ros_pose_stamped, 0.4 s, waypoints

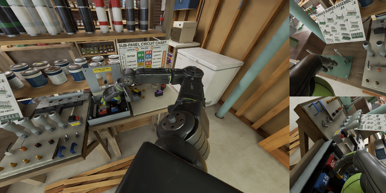R 434 -351 946, 24 -21 -95, 67 74 1, 43, tips 15 18 124, 24 75 125, 6 76 125, -10 42 63, -22 40 58. L 574 137 1146, 0 0 -100, -100 0 0, 96, tips 15 12 123, 21 -106 124, 4 -106 125, -13 -107 122, -28 -104 102. Base. Head -61 40. Camera 64 -76 1356, 37 -67 -64, -88 -48 0
right_pose: {position: {x: 0.4343, y: -0.3512, z: 0.9462}, orientation: {x: 0.356, y: 0.920, z: -0.056, w: 0.154}}
right_gripper: {position: 0.0430}
right_thumb: {thumb_x: 0.0152, thumb_y: 0.0177, thumb_z: 0.1242}
right_index: {index_x: 0.0238, index_y: 0.0755, index_z: 0.1247}
right_middle: {middle_x: 0.0061, middle_y: 0.0759, middle_z: 0.1248}
right_ring: {ring_x: -0.0103, ring_y: 0.0417, ring_z: 0.0633}
right_little: {little_x: -0.0220, little_y: 0.0399, little_z: 0.0576}
left_pose: {position: {x: 0.5741, y: 0.1372, z: 1.1456}, orientation: {x: 0.708, y: -0.707, z: -0.001, w: 0.001}}
left_gripper: {position: 0.0960}
left_thumb: {thumb_x: 0.0150, thumb_y: 0.0120, thumb_z: 0.1231}
left_index: {index_x: 0.0211, index_y: -0.1056, index_z: 0.1242}
left_middle: {middle_x: 0.0040, middle_y: -0.1062, middle_z: 0.1253}
left_ring: {ring_x: -0.0126, ring_y: -0.1069, ring_z: 0.1215}
left_little: {little_x: -0.0282, little_y: -0.1044, little_z: 0.1022}
base: {forward: 0.0000, left: 0.0000, turn_left: 0.000}
head: {pan: -1.066, tilt: 0.697}

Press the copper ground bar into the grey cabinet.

right_pose: {position: {x: 0.4342, y: -0.3509, z: 0.9460}, orientation: {x: 0.356, y: 0.920, z: -0.056, w: 0.154}}
right_gripper: {position: 0.0563}
right_thumb: {thumb_x: 0.0151, thumb_y: -0.0028, thumb_z: 0.1253}
right_index: {index_x: 0.0191, index_y: 0.0971, index_z: 0.1260}
right_middle: {middle_x: 0.0055, middle_y: 0.0470, middle_z: 0.0945}
right_ring: {ring_x: -0.0103, ring_y: 0.0408, ring_z: 0.0654}
right_little: {little_x: -0.0212, little_y: 0.0395, little_z: 0.0588}
left_pose: {position: {x: 0.5740, y: 0.1372, z: 1.1455}, orientation: {x: 0.708, y: -0.707, z: -0.001, w: 0.001}}
base: {forward: 0.0001, left: -0.0001, turn_left: 0.000}
